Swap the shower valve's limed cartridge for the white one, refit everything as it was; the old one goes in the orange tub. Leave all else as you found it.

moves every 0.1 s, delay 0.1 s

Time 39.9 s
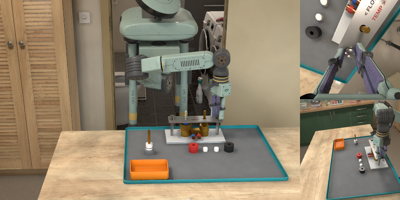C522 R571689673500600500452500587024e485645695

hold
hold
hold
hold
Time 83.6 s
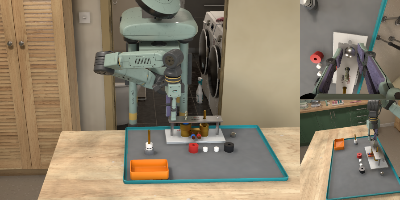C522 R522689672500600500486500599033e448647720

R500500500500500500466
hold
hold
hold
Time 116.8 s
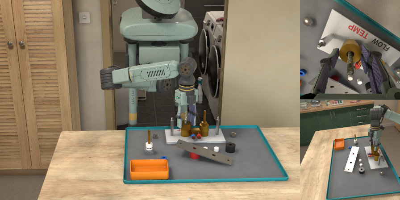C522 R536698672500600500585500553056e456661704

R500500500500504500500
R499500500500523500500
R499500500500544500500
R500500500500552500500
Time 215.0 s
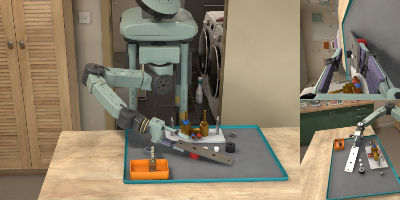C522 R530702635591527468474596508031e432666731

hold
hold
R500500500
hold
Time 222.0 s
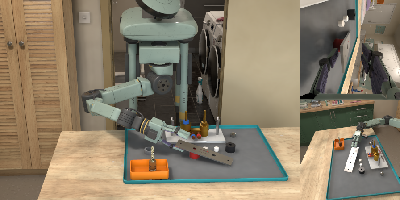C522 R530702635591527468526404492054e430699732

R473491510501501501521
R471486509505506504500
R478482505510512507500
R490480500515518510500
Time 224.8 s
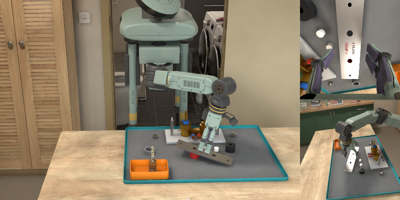C522 R553701626480598507466500406073e505653688

R497516501499500500500
R498508501
hold
hold
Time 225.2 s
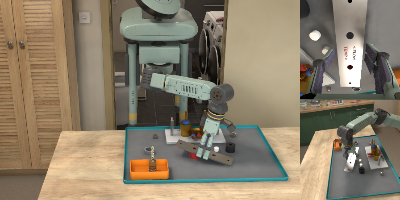C522 R552707627480598506467499406070e501656687

R500500500500500500460
R500500500500500500460
R500500500500500500460
R500500500500500500460
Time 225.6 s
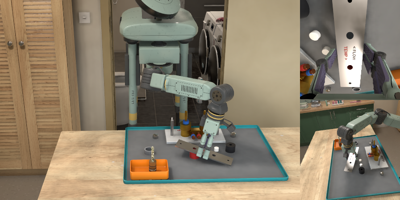C522 R552707627480598506467499406058e501656687

R500500500500500500490
R500500500500500500490
R500500500500500500490
hold
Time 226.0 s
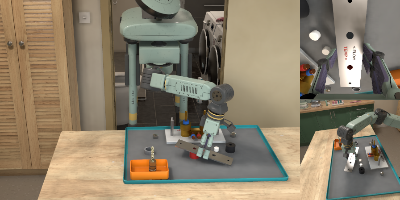C522 R552707627480598506467499406057e501656687

hold
hold
R500493500
R500484501500499500500
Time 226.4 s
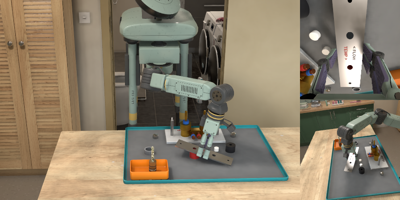C522 R552706627480598506466499406057e501655687

R499472507500496498500
R497463513500493496500
R495460518500490494500
R495464522500488493500
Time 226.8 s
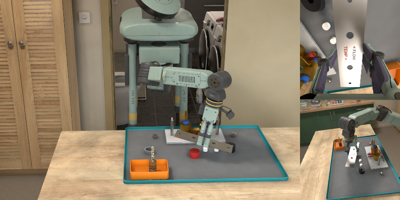C522 R551691632485599503476500403057e496648691

R495465526500487492500
R495468528500488493500
R495476533500490494500
R495485539500491496500e469502510
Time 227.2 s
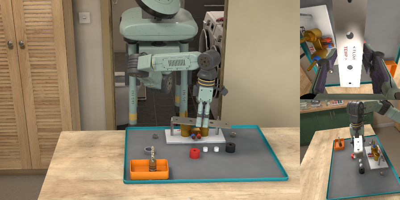C522 R549678645495600500494500400057e483642698

R494492542500493497500e469508507
R494497543501495497500e472504510
R496502541
R498505538501499499500
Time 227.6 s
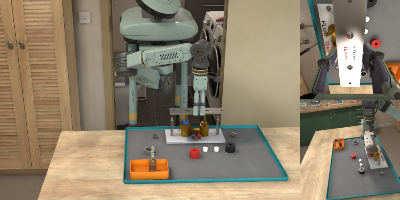C522 R547676661499600499502499400057e473643701

R499505529
R499504519
R500502508
hold
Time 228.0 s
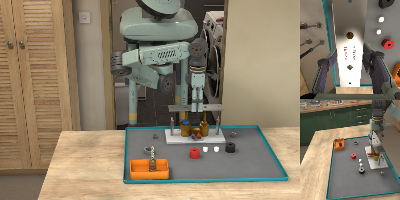C522 R546678672500600499503499400057e467643705

hold
R500500500
hold
R500501500
R500503501
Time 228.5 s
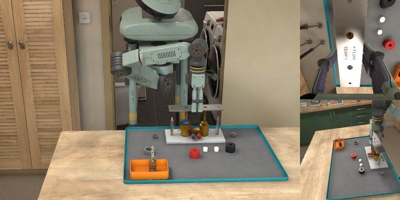C522 R547678672500600500503500400057e467643705

R500506501
R500510500
R500516500
R500520500
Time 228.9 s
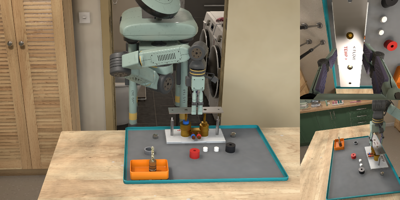C522 R547682672500600500503500400057e466645705

R500518500
R500513500
R500506500
hold
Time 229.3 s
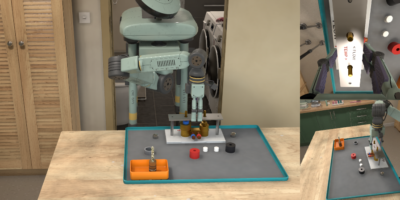C522 R547689672500600500503500400057e464648704

hold
R500502500
R500505500
R500505500
R500504500500500500518
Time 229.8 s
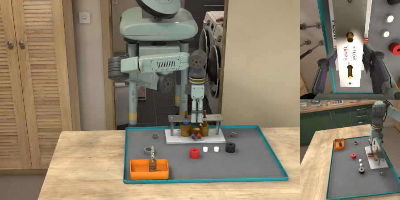C522 R547691672500600500503500400057e464649704

hold
R500501500
hold
hold
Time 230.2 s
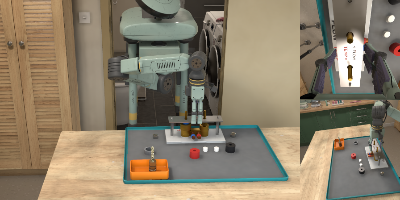C522 R547692672500600500503500400067e464649704

hold
hold
hold
R496486500500499500500
R491473500500497500464
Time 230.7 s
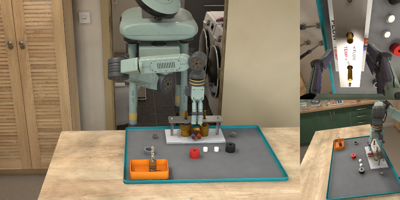C522 R546690672500600500503500400075e464648704

R477472499500491500500
R463479498500486500500
R454487498501483500500
R452494498501482500500e471514518
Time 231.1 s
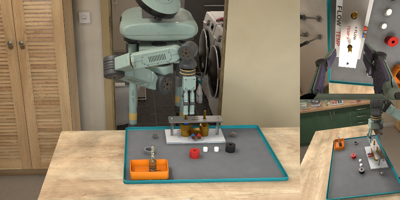C522 R532680672500600500522500402054e456650710

R451500498500481500500e470507526
R451505498500481501500e471506528
R454511498500483501500e473505529
R458520498500484501500e476508527
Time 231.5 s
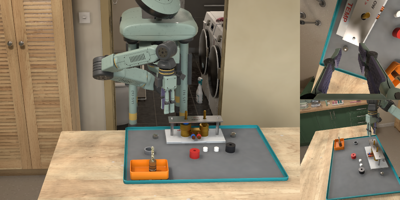C522 R513681671500600500546500411039e446653718

R476532499500490501500e483504522
R492543500e489507512
R499541500e492512504
R500532500
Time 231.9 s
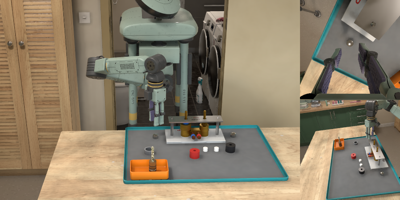C522 R504696671500600500556500417039e438656728

R500517500
hold
R501500500
hold
R500500500
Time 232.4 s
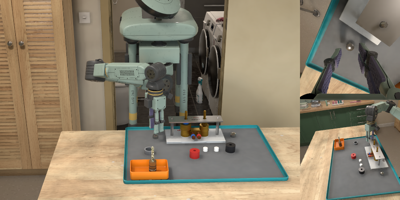C522 R504703671500600500556500417039e436660728

hold
R500506500500503500500
R501517501500508499500
R501522501500509499491
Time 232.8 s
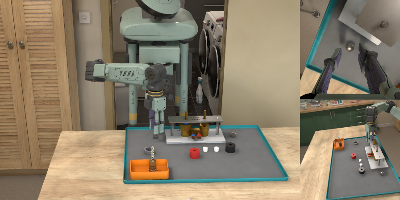C522 R504706671500600500551500414039e435661728

R500517501500505500500
R500510501
R500504500
hold
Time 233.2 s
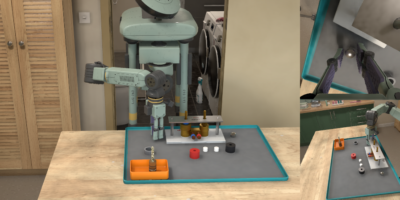C522 R504711671500600500547500412030e435663728

hold
R500500500500500500469
hold
hold
hold
